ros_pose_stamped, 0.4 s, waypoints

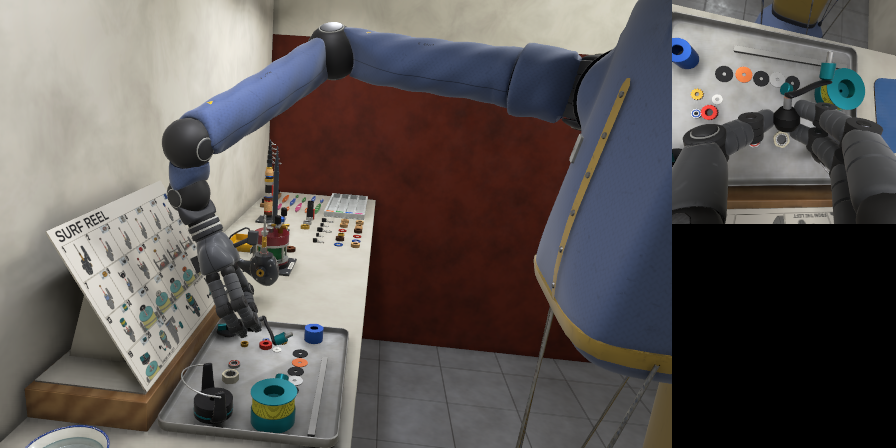R 674 -60 122, -49 8 -87, -13 98 16, 18, tips 0 -21 176, 15 21 177, -15 18 178. Base. Camera 376 808 578, 16 -95 -27, -98 -18 7
pose: {position: {x: 0.6743, y: -0.0599, z: 0.1218}, orientation: {x: 0.082, y: -0.963, z: -0.061, w: 0.249}}
gripper: {position: 0.0178}
thumb: {thumb_x: 0.0000, thumb_y: -0.0212, thumb_z: 0.1757}
index: {index_x: 0.0152, index_y: 0.0207, index_z: 0.1775}
middle: {middle_x: -0.0152, middle_y: 0.0175, middle_z: 0.1775}
base: {forward: 0.0000, left: 0.0000, turn_left: 0.000}

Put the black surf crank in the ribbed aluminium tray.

pose: {position: {x: 0.6744, y: -0.0607, z: 0.0956}, orientation: {x: 0.082, y: -0.963, z: -0.061, w: 0.249}}
gripper: {position: 0.0027}
thumb: {thumb_x: 0.0000, thumb_y: 0.0046, thumb_z: 0.1645}
index: {index_x: 0.0152, index_y: -0.0009, index_z: 0.1686}
middle: {middle_x: -0.0152, middle_y: -0.0020, middle_z: 0.1695}
base: {forward: 0.0000, left: 0.0000, turn_left: 0.001}
